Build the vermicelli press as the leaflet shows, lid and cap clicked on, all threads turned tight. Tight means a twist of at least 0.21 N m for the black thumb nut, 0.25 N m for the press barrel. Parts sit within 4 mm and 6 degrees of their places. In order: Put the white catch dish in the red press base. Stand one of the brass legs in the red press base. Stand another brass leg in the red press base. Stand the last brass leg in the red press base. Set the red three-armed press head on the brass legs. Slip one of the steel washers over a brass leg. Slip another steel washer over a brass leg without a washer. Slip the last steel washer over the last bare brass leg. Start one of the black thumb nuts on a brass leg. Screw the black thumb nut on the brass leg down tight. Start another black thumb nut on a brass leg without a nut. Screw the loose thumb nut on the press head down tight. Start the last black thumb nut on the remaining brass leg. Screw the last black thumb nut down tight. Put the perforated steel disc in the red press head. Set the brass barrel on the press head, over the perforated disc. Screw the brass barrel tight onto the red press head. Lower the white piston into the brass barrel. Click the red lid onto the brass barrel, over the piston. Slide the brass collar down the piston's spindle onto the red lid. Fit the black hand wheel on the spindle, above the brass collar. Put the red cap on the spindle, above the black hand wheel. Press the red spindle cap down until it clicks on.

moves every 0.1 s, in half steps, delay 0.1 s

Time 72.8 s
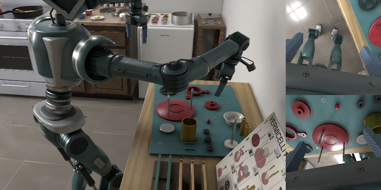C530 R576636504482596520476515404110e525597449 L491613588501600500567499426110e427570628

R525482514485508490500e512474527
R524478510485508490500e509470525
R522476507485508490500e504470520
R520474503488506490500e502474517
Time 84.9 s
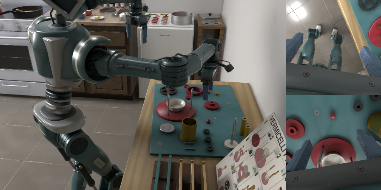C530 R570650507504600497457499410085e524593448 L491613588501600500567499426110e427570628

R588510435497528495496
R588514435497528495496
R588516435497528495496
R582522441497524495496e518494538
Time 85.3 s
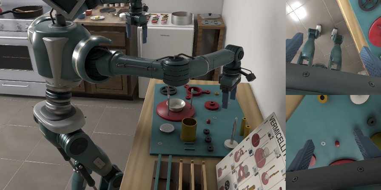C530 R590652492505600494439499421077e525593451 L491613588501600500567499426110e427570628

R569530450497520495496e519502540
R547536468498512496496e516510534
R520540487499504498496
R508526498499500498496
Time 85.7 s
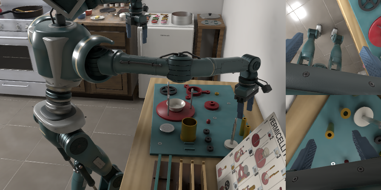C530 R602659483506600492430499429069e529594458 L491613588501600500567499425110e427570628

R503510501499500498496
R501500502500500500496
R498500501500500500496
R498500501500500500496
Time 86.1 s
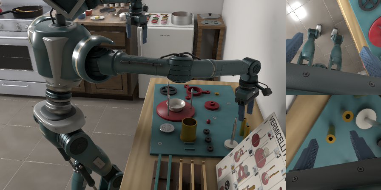C530 R603661483507599492429499429061e530595460 L491613588501600500567499426110e427570628

R500500500500500500496
R500500500500500500496
R501500502500500500496
R500500500500500500496
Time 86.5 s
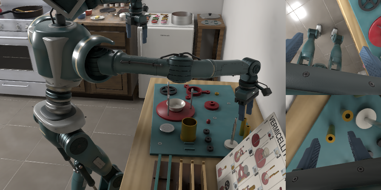C530 R603661483507599492429499429053e530595460 L491613588501600500567499426110e427570628

R500500500500500500496
R501506502500500500494
R506524506
R507542510
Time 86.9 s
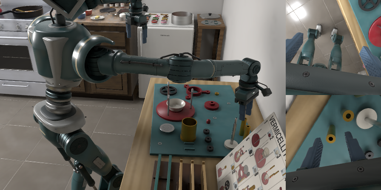C530 R603662484507599492429499429044e530595460 L490613588501600500567499426110e427570628

R506546506
R503536501
R500520500501498497500
hold
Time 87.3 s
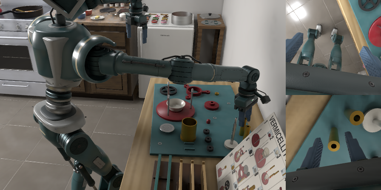C530 R604671485507599492430499429044e531599463 L491613588501600500567499426110e427570628

R500498500500500500500
R500498500500500500460
R500500500500500500460
R499500498500500500460
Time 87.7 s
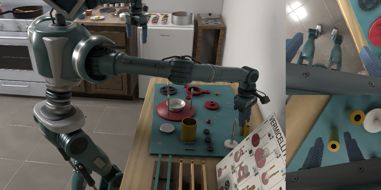C530 R604671485508599493430500429035e531599463 L491613588501600500567499426110e427570628

R500500500
hold
hold
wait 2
R500476500
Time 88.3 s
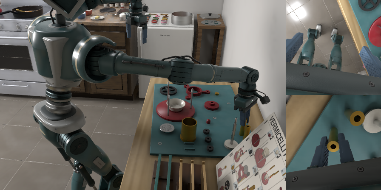C530 R604671485508599492430500429019e531599463 L491613588501600500567499426110e427570628

R497450504
R482438517500492500500
R466436534500482500500
R451440549500472500500
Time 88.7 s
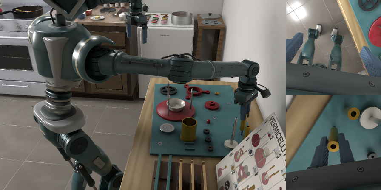C530 R602663486508599493432500427019e530596460 L491613588501600500567499426110e427570628

R441446559501466502500
R437452561501466502500
R435454564501466502500
R435456564500464500500e493482490
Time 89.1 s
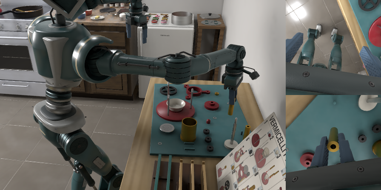C530 R590650498510599495450500413019e527592453 L491613588501600500567499426110e427570628

R435458564500464500500
R433458565499466503500
R433458565499466503500
R433458565501464502500
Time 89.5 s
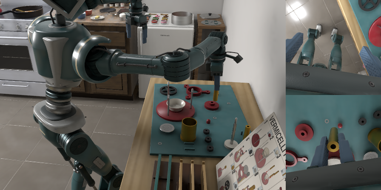C530 R576641511511599497475500403019e526589452 L491613588501600500567499426110e427570628

R433460565500466500500
R438466562500470500500
R443474555501476502500
R462494539501486502500
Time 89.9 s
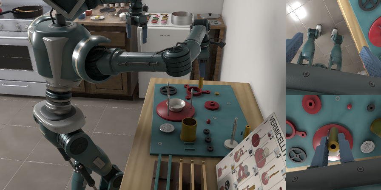C530 R561633525511599499500499400019e527586456 L491613588501600500567499426110e427570628

R479512520
R493512508
hold
R500500500
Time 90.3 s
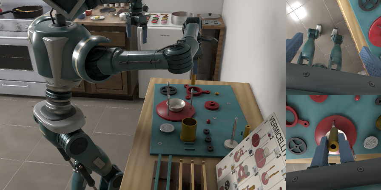C530 R555633531510599500506500400019e528586459 L491613588501600500567499425110e427570628

hold
hold
hold
R500516500500500500507
R499534503499500498500e500500500
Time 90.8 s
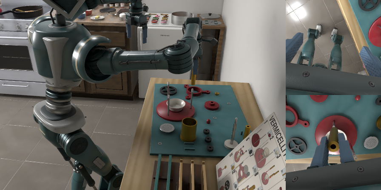C530 R555634531510599501506500400019e528586459 L491613588501600500567499426110e427570628

R499538503
R501530502
R500530500
R500530500
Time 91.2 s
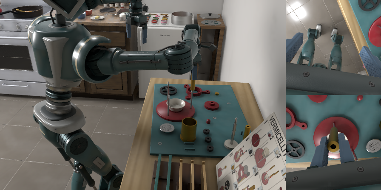C530 R555641531511599500506499400020e528586459 L491613588501600500567499426110e427570628

R499520498
hold
hold
hold
R500522500
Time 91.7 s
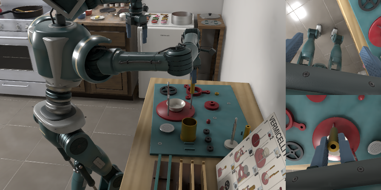C530 R555645531511599500506500400020e528588458 L491613588501600500567499426110e427570628

R500546500
R500562500
R500568500
R500566500
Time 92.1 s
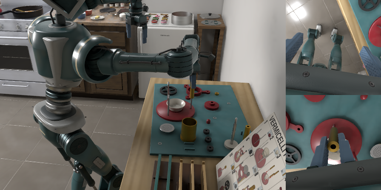C530 R555653531511599500506500400020e529590459 L491613588501600500567499426110e427570628

R500558500
R500542500
R500526500
R500512500
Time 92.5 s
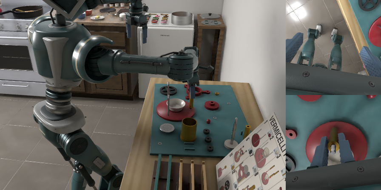C530 R555666531510599500506500400020e530594460 L491613588501600500567499426110e427570628

hold
hold
R500500500500500500510
hold
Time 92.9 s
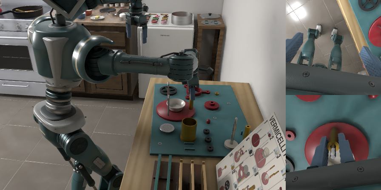C530 R555667531511599500506500400020e530594460 L491613588501600500567499426110e427570628

hold
hold
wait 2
R500472500
R500442500e495480491
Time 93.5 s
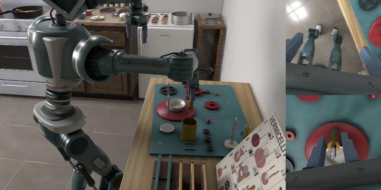C530 R555667531511599500506500400030e530594460 L491613588501600500567499426110e427570628

R500424500e494472494
R502424495500500500514
R518434474500506500500
R537450451500512500500
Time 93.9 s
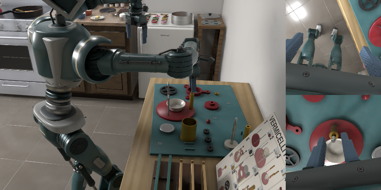C530 R555653531511599500506500400030e529590458 L490613588501600500567499426110e427571628

R552474432501516502500
R561494420500516500500
R565508413498516501500
R564512416498516501500
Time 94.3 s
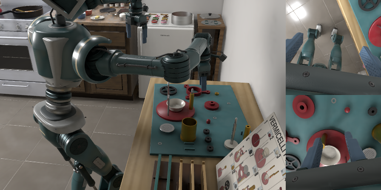C530 R566646517511599500496500400044e525591450 L491613588501600500567499426110e427571628

R562516417500518500500
R562518417500518500500
R564520416499518498500e492502489
R562520417499516498500
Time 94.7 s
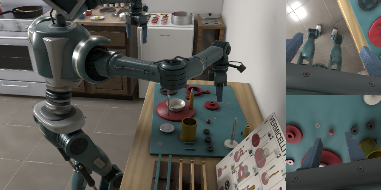C530 R580649499510600498483500402044e522594446 L491613588501600500567499426110e427571628

R562522417499516498500
R562524417500518500500
R560524425500516500500
R553526433499512498500
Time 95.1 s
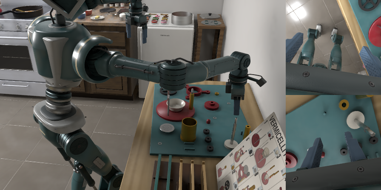C530 R594654481510600497470500405044e523595446 L491613588501600500567499426110e427570628

R536530456499506498500
R517530477
R507520492
hold
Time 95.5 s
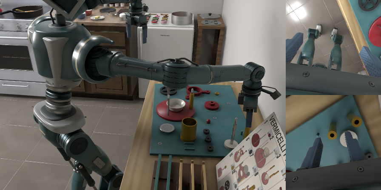C530 R602661470509599496465500406044e525596450 L491613588501600500567499426110e427570628

hold
hold
hold
R502522504
R504544507
